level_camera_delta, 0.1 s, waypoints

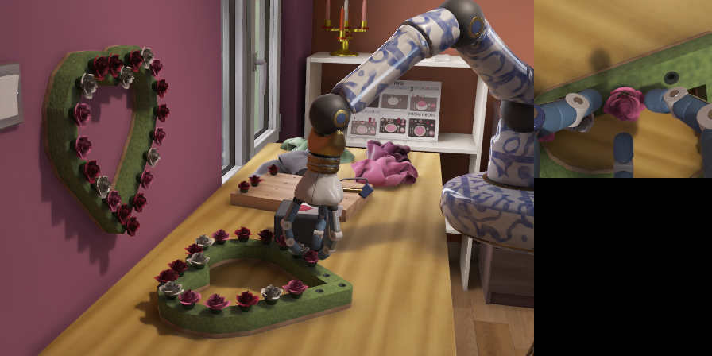R 90 453 1158, -10 100 -2, -35 -5 -94, 41, tips 0 -28 146, 24 14 146, -24 15 146. Base. Camera 529, 0 27 96, 100 -1 0

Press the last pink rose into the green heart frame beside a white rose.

R500499500500500500493t500505500i495497500m505496500 B500500500
